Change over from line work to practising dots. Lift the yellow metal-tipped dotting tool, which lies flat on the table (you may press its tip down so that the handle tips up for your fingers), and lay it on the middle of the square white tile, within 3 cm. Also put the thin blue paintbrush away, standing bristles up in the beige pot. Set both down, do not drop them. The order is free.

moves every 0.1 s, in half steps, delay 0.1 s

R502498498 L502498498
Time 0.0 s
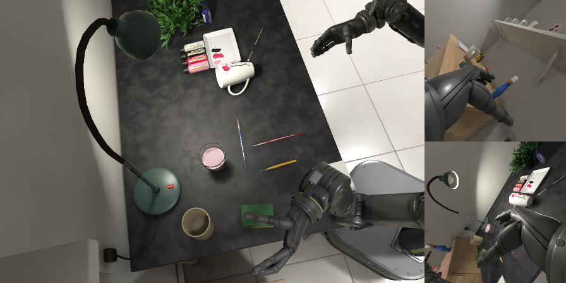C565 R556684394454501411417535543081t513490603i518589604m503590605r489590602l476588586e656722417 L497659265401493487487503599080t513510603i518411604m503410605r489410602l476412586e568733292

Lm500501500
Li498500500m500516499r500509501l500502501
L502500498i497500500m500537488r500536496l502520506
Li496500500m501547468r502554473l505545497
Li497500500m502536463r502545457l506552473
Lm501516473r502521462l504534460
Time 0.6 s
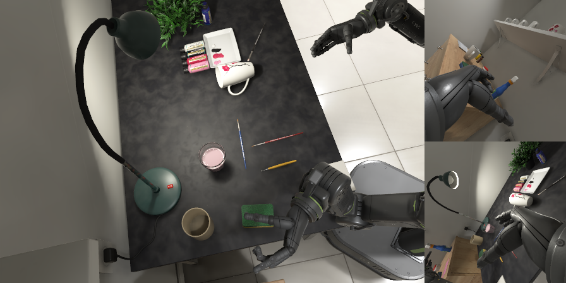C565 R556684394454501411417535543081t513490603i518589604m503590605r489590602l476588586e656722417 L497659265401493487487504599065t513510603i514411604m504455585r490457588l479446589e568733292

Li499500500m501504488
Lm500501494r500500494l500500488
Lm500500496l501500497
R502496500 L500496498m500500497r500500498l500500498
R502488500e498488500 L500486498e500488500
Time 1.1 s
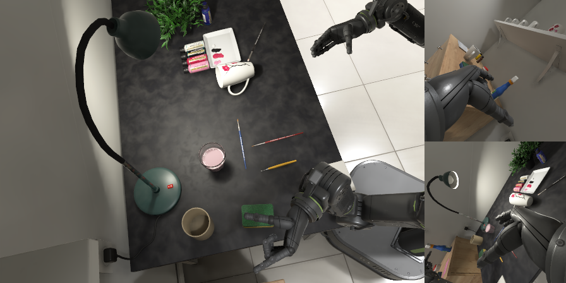C565 R556684393454501411417535543081t513490603i518589604m503590605r489590602l476588586e656722417 L497659265401493487487504599061t513511603i513411604m505463563r491467559l482468552e568733292

R502474500e500474500 L502472498r500500498e500474500
R500458498e500458500 L502456498l500499499e500458500
R502442498e498446502 L502442498e496446501
R502428498e493438505 L502430498r500499499e487436504
R502430498e494438503 L502430500e489436505
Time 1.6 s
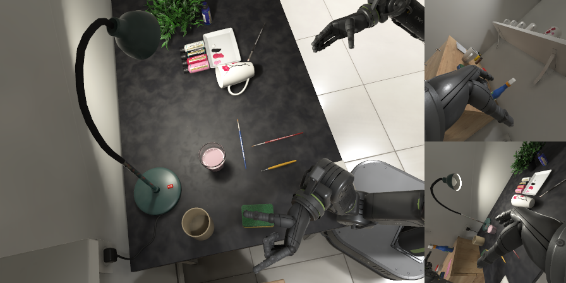C565 R556678394454501411417535543081t513490603i518589604m503590605r489590602l476588586e656717417 L497653265401493487487504599061t513511603i513411604m505463562r491467556l482467550e567728292

R500434498e496440501 L502434500e494438503
R500440498e498440500 L502440498e498440500
R502440498e498440500 L502440498e500442500
R502442498e500442500 L502444498e502442498
R502442498e500442500 L502442498e502442500
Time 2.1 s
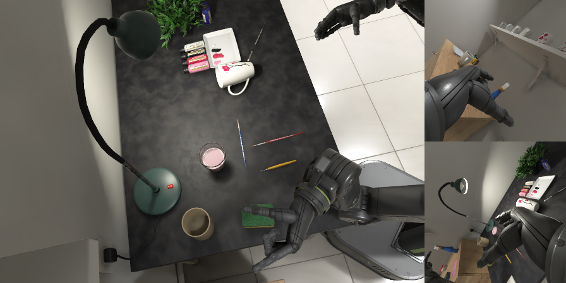C565 R556665394454501411417535543081t513490603i518589604m503590605r489590602l476588586e655705418 L497640265401493487487504599061t513511603i513411604m505463562r492466556l482467550e566716293

R502442498e500442500 L502442498e502442500
R502442498e500442500 L502442498e502442500
R502440498e498442500 L502440498e500442500
R502442498e498442500 L502442498e502442500
R502440498e498442500 L502442498e500442500
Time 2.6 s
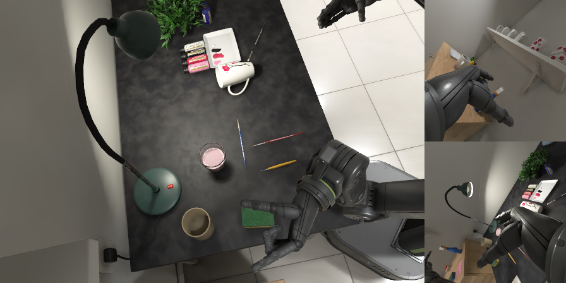C565 R556654394454501411417535543081t513490603i518589604m503590605r489590602l476588586e656694418 L497629265401493487487504599061t513511603i513411604m505463562r492466556l482467550e566705293

R502442498e500442500 L500444498e502444500
R502444498e500444498 L500444498e502444498
R502452498e503446496 L502450498e510446497
R502462498e503456494 L502462498e512458498
Re503472496 Le510474497
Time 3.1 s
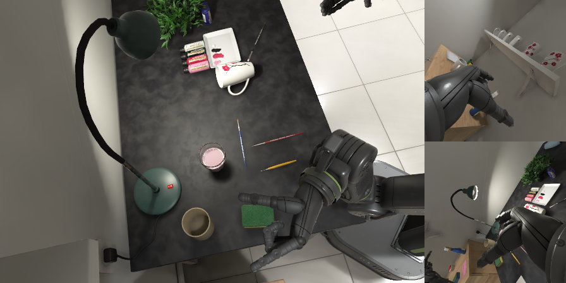C565 R556644394454501411417535543081t513490603i518589604m503590605r489590602l476588586e656683417 L497620265401493487487504599061t513511603i513411604m505463562r492466556l482467550e566694292

L502488498
R500494500
hold
hold
hold
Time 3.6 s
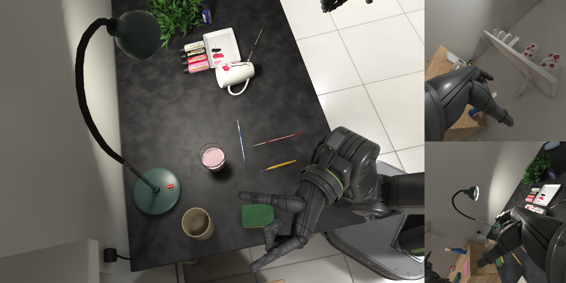C565 R556642394454501411417535543081t513490603i518589604m503590605r489590602l476588586e656680417 L497617265401493487487504599061t513511603i513411604m505463562r492466556l482467550e568690292

hold
L506506503494498503500t500495501i500505501
L507518511485498506500t500491500i500510498
L511538524470496510500t500489495i500511495e569534451
L517554535458494514500t500487489i500512488e595540424
L524574548443492520500t500488488i500511489e615540401
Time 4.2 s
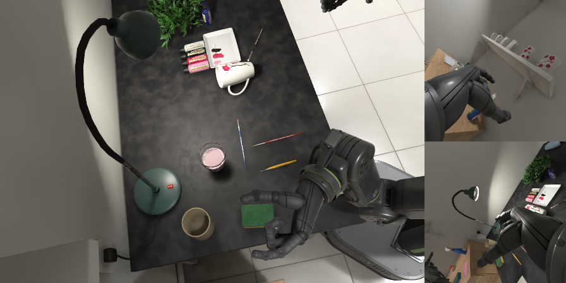C565 R556642394454501411417535543081t513490603i518589604m503590605r489590602l476588586e656680417 L498619267401490486485509598046t513502603i513422603m505463562r492466556l482467550e572693289

L526588558430494523500t500488491i500510492e619528385
L527598566422498524500t501489495i501510497e606514373
L527604568416502521500t501491498i501506499
L527604568413506518500t501495499i501505500
L527604566411510514500t500499500i500503500
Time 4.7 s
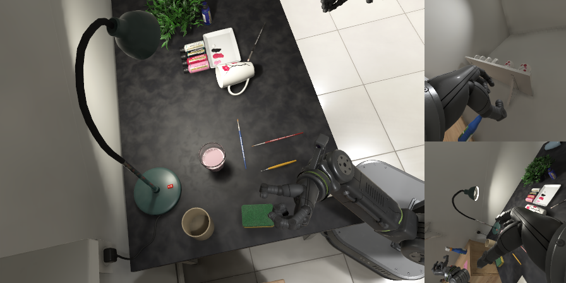C565 R556642394454501411417535543081t513490603i518589604m503590605r489590602l476588586e656680417 L503637279405470492477552582019t514483591i514438591m505463562r492466556l482467550e593698268

L528604564412514510500
L528602562412518506500t500499500
L526600560413520500500t500501500i500501500e505452392
L526600558414520496500t500495499i501506498m500500499r500500499l500500499e497448401
L524598558415520490500t500499500i500501500m500501500r500500499l501500500e494446408
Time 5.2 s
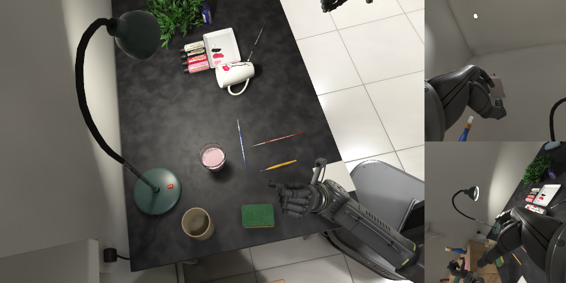C565 R556642394454501411417535543081t513490603i518589604m503590605r489590602l476588586e656680417 L507654291407468517479585547017t514482591i514441591m505463562r492466556l482467550e599692246

L525598556415520486500t500495499i500504499m500500499
L522598558414522482500t500501500i499497501m500500501r500500501l500500501
L522598558414520478500t500501500
L522598558416520476500
L524598560417518472500i500499500
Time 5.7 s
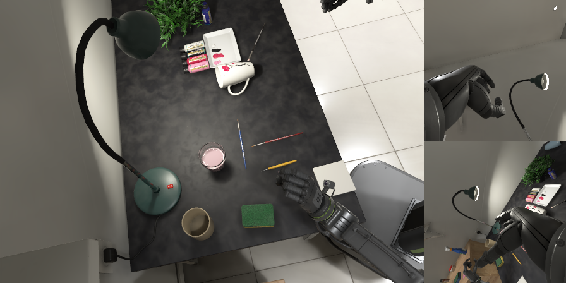C565 R556642394454501411417535543081t513490603i518589604m503590605r489590602l476588586e656680417 L512676304410497543492599491014t514480590i514442591m505463563r492466556l482467550e598682231

L524598560418516469500
L522598562418514467500r500500499
L522600562418512465500
L522600564418510465500
L524602564418508463500
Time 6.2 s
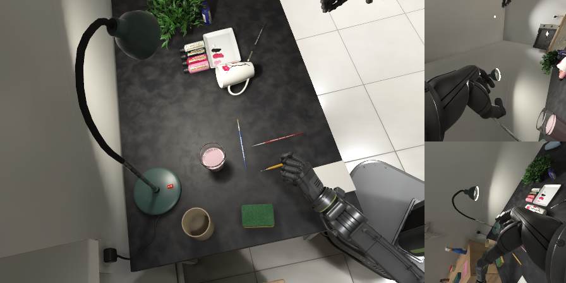C565 R556642393454501411417535543081t513490603i518589604m503590605r489590602l476588586e656680417 L516697316418539541509580441015t514480590i514441591m505463563r492466555l482467550e600680228

L523602566420504463500
L523604568421502461500e566580670
L523604568421498461500e529564657
L518598561426496464500e495544626
L515586551436494469500e471530595
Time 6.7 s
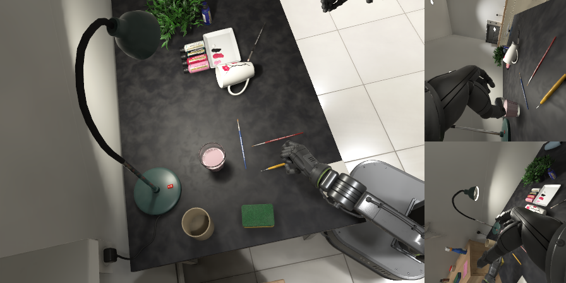C565 R556642394454501411417535543081t513490603i518589604m503590605r489590602l476588586e656680417 L521719328432573513521536409015t514480590i514441591m505463563r492466555l482467550e612694253

L511566538449494475500e465518566
L509546525462496483500e466512544
L506526515
hold
hold
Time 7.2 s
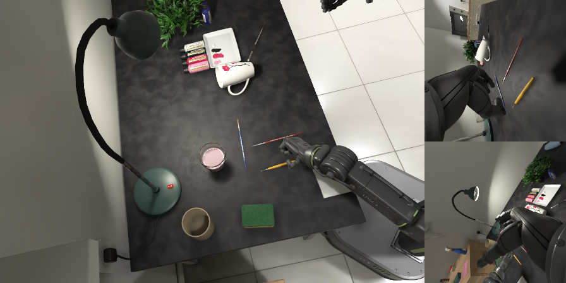C565 R556642394454501411417535543081t513490603i518589604m503590605r489590602l476588586e656680417 L523730334443581488526505404015t514480590i514441591m505463563r492466555l482467550e607698266

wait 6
L503498496
hold
hold
hold
hold
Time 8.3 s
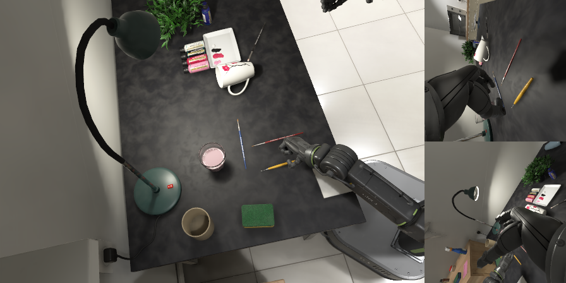C565 R556642394454501411417535543081t513490603i518589604m503590605r489590602l476588586e656680417 L523731334444582488526504404015t514480590i514441591m505463563r492466555l482467550e607698266

L497508494e491500493
L495522489e482498481
L490542485e466494465
L487558478e456490456
L485566478500502498500
L489564480
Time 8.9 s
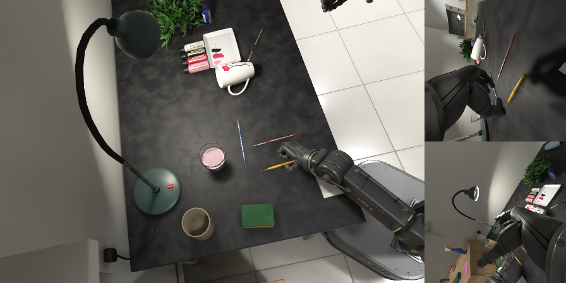C565 R556642394454501411417535543081t513490603i518589604m503590605r489590602l476588586e656680417 L522736332444582488526504404015t514480590i514441591m505463563r492466555l482467550e603697262

L492552487
L497536492
hold
hold
hold
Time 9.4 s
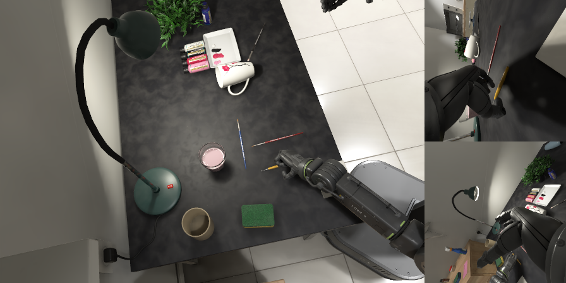C565 R556642394454501411417535543081t513490603i518589604m503590605r489590602l476588586e656680417 L520746330444582488526504403015t514480590i514441591m505463563r492466555l482467550e599697259

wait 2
L500500500
L500502500
L500506502
L499508504
L499508508
L499508508
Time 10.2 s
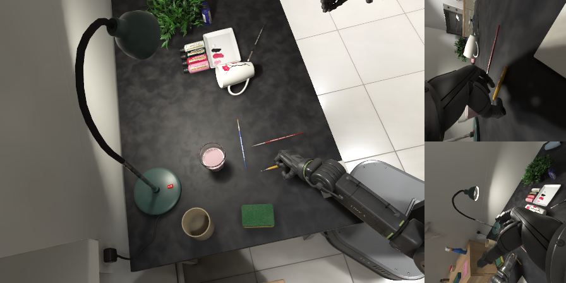C565 R556642394454501411417535543081t513490603i518589604m503590605r489590602l476588586e656680417 L520746330444582488526504403015t514480590i514441591m505463563r492466555l482467550e599697260

L499508510
L499508510
L498508512
L498508512
L502498498
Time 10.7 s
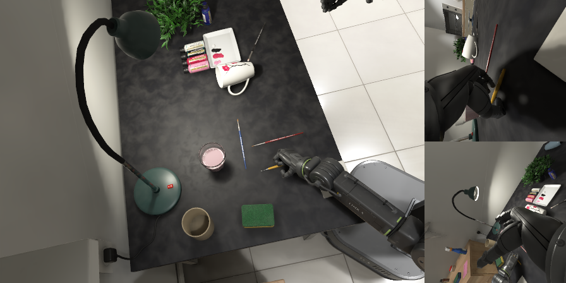C565 R556642394454501411417535543081t513490603i518589604m503590605r489590602l476588586e656680417 L520748332444582488526503403015t513480590i514441591m505463563r492466555l482467550e599697262

Lt501500501
Lt502500501
hold
hold
Lt501501501
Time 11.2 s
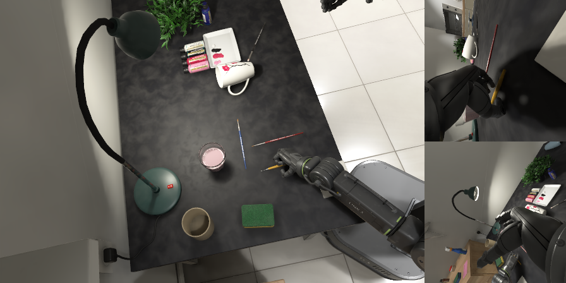C565 R556642394454501411417535543081t513490603i518589604m503590605r489590602l476588586e656680417 L520748332444582488526504403014t514480590i514441591m505463563r492466555l482467550e599697262

Lt501498500i500502500
Lt501495500i501505500
L500500498500500502500
Li500505500
Lt500498500i500505500
Li500505500
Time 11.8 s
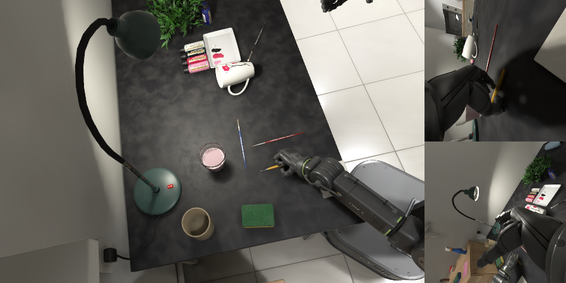C565 R556642394454501411417535543081t513490603i518589604m503590605r489590602l476588586e656680417 L520748332444582488526503403008t515475590i515446591m505463563r492466555l482467550e599697262

Lt500498500i501505500
Lt500498500i500505500
Lt500497500i500505500
Lt500497500i500505500
L500502498t500496500i501505500
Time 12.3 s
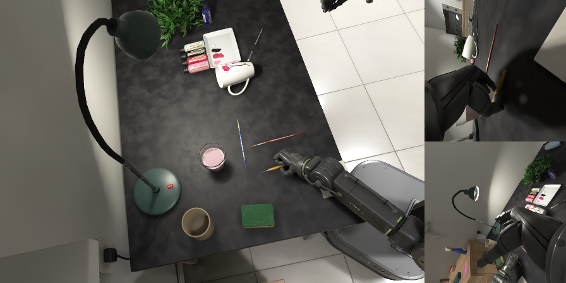C565 R556642394454501411417535543081t513490603i518589604m503590605r489590602l476588586e656680417 L520748332444582488526504403001t514473590i515453592m505464563r492466555l482467550e599697262

Lt500501500i500501500
Lt501498498i501502498m500500499l501500499
L500504498t501497497i501504497m500500497r500500497l501500498
Lt501496498
Lt500496499i500504499m500500497l500500498
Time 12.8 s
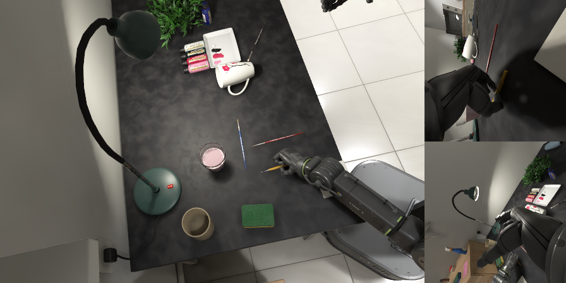C565 R556642394454501411417535543081t513490603i518589604m503590605r489590602l476588586e656680417 L520748332444582488526504403000t515472590i516455591m505463562r492466555l482467549e599697262

Lm500500497r500500498l500500498
Lr500500498
Lm500500497r500500498l501500498
L500498498
L500496498t501495498m500500497r500499498l500500498
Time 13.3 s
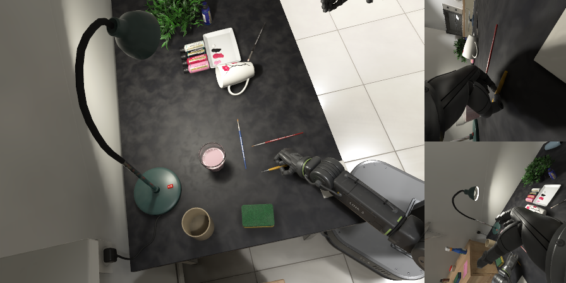C565 R556642394454501411417535543081t513490603i518589604m503590605r489590602l476588586e656680417 L520748332444582488526504403000t514472590i516455591m505463557r492467551l482467546e599697262

L500490498
L500482498t501496498m500499499l500499499
L502472498t501498499i501502499r500499499
L502468498m500500502r500499500
L502466500r500500501l500500501
